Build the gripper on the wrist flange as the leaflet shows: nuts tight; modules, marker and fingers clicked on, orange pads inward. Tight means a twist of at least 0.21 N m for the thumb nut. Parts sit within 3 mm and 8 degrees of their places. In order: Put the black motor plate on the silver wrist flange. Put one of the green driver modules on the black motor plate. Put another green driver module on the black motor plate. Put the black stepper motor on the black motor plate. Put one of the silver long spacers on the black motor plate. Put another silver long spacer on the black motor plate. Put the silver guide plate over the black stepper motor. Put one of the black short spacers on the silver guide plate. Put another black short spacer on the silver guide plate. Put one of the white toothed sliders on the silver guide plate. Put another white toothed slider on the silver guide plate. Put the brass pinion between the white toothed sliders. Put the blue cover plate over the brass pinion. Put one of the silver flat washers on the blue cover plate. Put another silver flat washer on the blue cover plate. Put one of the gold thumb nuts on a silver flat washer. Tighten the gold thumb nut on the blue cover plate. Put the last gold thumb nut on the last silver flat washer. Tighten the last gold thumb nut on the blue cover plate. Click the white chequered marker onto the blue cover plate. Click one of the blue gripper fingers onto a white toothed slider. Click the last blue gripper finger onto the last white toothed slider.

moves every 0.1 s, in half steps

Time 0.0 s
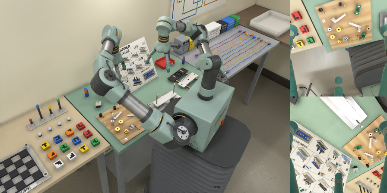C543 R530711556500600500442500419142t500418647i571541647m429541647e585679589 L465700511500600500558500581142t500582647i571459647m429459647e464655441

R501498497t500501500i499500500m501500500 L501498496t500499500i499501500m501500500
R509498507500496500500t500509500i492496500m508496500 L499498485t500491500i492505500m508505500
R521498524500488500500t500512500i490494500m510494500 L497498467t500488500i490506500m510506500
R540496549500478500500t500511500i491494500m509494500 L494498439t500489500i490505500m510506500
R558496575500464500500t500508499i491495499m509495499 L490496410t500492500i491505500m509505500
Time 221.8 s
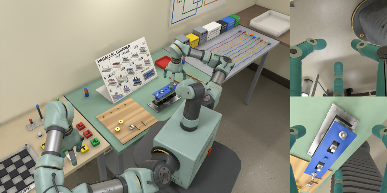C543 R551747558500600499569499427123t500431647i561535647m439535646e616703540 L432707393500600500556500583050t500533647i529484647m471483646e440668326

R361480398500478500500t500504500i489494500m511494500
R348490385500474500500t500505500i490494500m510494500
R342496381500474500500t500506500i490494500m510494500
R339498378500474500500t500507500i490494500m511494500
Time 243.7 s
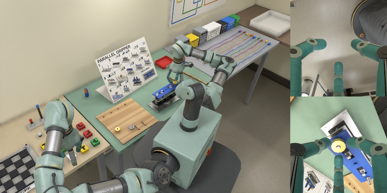C543 R555749561500600499469499405033t500475647i522512646m479512647e620702538 L432707393500600500556500583050t500533647i529484647m471483646e440668326

R501496497500336500500
R501496497502336499500
R501496497502334499500
R501498497500334500500
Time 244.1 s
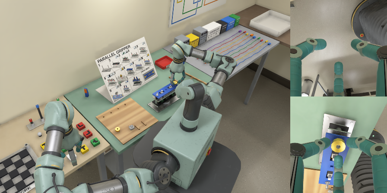C543 R555748561501600500550499413034t500475647i522512646m478512647e620702538 L432707393500600500556500583050t500533647i529484647m471483646e440668326

R501498497500334500500
R501498497500336500500
R499498498500336500500
R501496497500336500500
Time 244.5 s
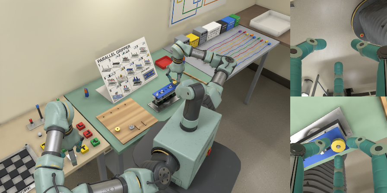C543 R555749561501600500598499480034t500475647i522512646m478512647e620702538 L432707393500600500556500583050t500533647i529484647m471483646e440668326

R502496499500334500500
R501498497500334500500
R502498499500334500500
R501498497500336500500
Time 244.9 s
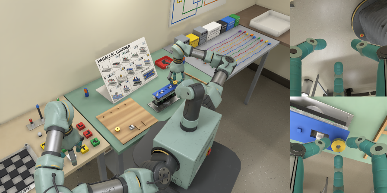C543 R555749561501600500580499560034t500475647i522512646m478512647e620701538 L432707393500600500556500583050t500533647i529484647m471483646e440668326

R501498497498336501500
R501502497498336501500e499504503
R501508497500342500500
R502508499500382500500
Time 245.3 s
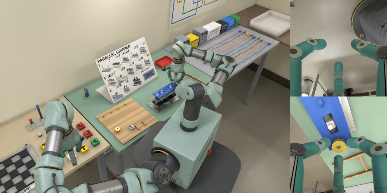C543 R555749561500600500509500600034t500475647i522512646m478512647e620701537 L432707393500600500556500583050t500533647i529484647m471483646e440668326

R501504497500428500500
R501500497500468500500
hold
R501498497
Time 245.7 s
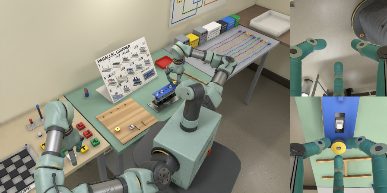C543 R555750561500600500478500597034t500475647i522512646m478512647e620701537 L432707393500600500556500583050t500533647i529484647m471483646e440668326

hold
hold
R501500497500502500500t500504500i497499500m504498500
R501504497500504500500t500505500i496498500
R501506497500508500500t500505500i496498500m505498500
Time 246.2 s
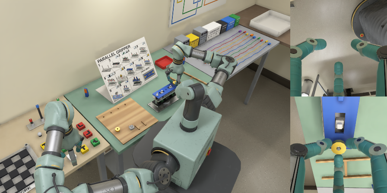C543 R555750561500600500478500598027t500479647i519511646m481511647e620701537 L432707393500600500556500583050t500533647i529484647m471483646e440668326

R501506497500514500500t500505500i496498500m505498500
R501504497500522500500t500501500i496498500m505497500
R501502497500534500500t500501500i499500500m501499500
R501502497500570500500t500507497i492495496m508494496
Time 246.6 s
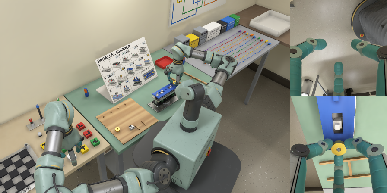C543 R555751561500600500490500599024t500480647i518510647m483510648e621701537 L432707392500600500556500583050t500533647i529484647m471483646e440668326

R501502497500608500500t500514493i484491491m516490490
R501500497500638500500t500516492i481490489m518489488
R501498497500654500500t500512494i485492492m514491492
R502498499502660499500t500512495i484491492m515491492
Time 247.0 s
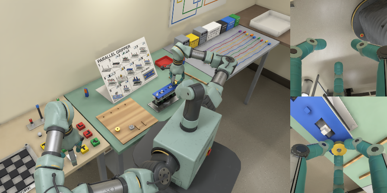C543 R555751560500600500554500584021t500482646i517509646m484509646e620701537 L432707392500600500556500583050t500533647i529484647m471483646e440669326

R502498499502662499500t500514494i482490490m517491491
R502498499502664499500t500516492i480489488m519489489
R502498499500664500500t500517492i479489488m520489488
R502498499500664500500
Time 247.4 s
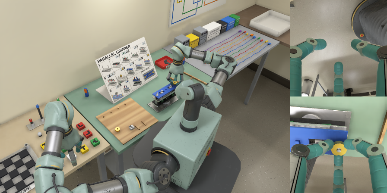C543 R555752560500600500599500517021t500482646i517509646m484509646e620701537 L432707392500600500556500583050t500533647i529484647m471483646e440668326

R504496499500664500500
R504496499500664500500
R504496499502664499500
R504496499502664499500
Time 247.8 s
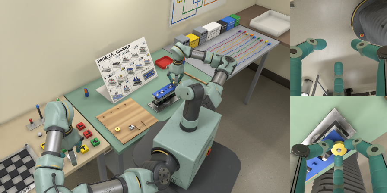C543 R554751561500600500579500438020t500482646i516509646m484508646e620701537 L432707393500600500556500583050t500533647i529484647m471483646e440668326

R504496499502664499500
R504496499500664500500
R503496497500664500500
R505496496500664500500
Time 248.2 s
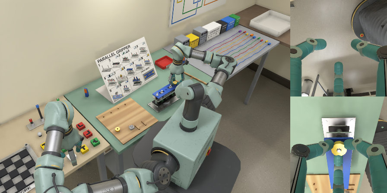C543 R554752561500600500507500400020t500482646i516509646m484508646e620701537 L432707393500600500556500583050t500533647i529484647m471483646e440669326

R505496496500664500500
R505496496500664500500
R503496497500666500500
R503496497498666501500i480487488m521490488
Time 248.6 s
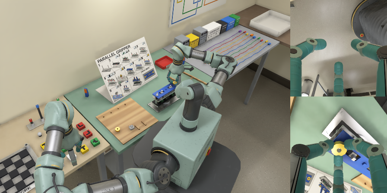C543 R555752561500600500430500429020t500482646i516510646m484509646e621701537 L432707393500600500556500583050t500533647i529484647m471483646e440668326

R502496495498664501500
R502496495500664500500
R502496495500664500500
R502496495500664500500
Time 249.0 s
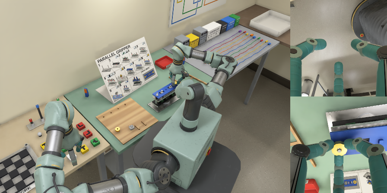C543 R555752561500600500400500505020t500482646i517509646m485509646e621701537 L432707393500600500556500583050t500533647i529484647m471483646e440669326

R502496495500656500500
R501496496500618500500
hold
hold
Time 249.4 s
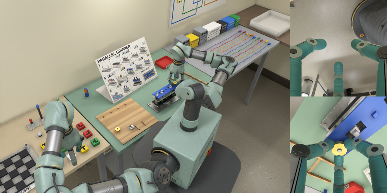C543 R555752561500600500420500560020t500483646i517509646m485510646e621701537 L432707393500600500556500583050t500533647i529484647m471483646e440669326

Rt500511495i485491492m514493493
hold
hold
R501492497500488500500t500508496i488493494m511494495
